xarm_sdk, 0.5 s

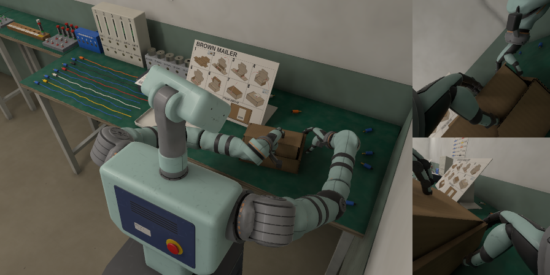R 646 -168 56, -9 52 -85, 85 49 21, 68, tips 13 -1 104, 18 80 105, 3 80 105. L 542 -90 109, 49 -2 -87, -87 2 -49, 56, tips 14 -3 105, 18 -72 105, 4 -72 105. Base. Camera -354 -361 1037, 60 40 -70, 51 -86 -5
right.set_servo_cartesian([646.5, -168.4, 55.9, 166.1, -29.4, 126.8])
right.set_gripper_position(719)
right.move_thumb(12.6, -1.1, 104.2)
right.move_index(18.0, 79.7, 105.1)
right.move_middle(3.5, 79.5, 105.0)
left.set_servo_cartesian([541.7, -90.0, 109.1, -150.7, -0.5, -91.7])
left.set_gripper_position(593)
left.move_thumb(13.7, -3.0, 104.7)
left.move_index(17.8, -71.7, 105.3)
left.move_middle(3.9, -71.9, 105.1)
base.move(0.0, 0.0, 0.0)

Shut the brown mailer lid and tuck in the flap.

right.set_servo_cartesian([646.9, -168.3, 55.4, 166.1, -29.3, 126.9])
right.set_gripper_position(711)
right.move_thumb(12.6, -0.9, 104.3)
right.move_index(17.3, 79.0, 105.4)
right.move_middle(3.5, 79.7, 105.0)
left.set_servo_cartesian([513.3, -89.8, 107.5, -152.3, -0.4, -91.7])
left.set_gripper_position(607)
left.move_thumb(13.2, -3.2, 104.7)
left.move_index(17.8, -74.6, 105.3)
left.move_middle(3.9, -74.6, 105.1)
base.move(0.0, -0.1, 0.0)
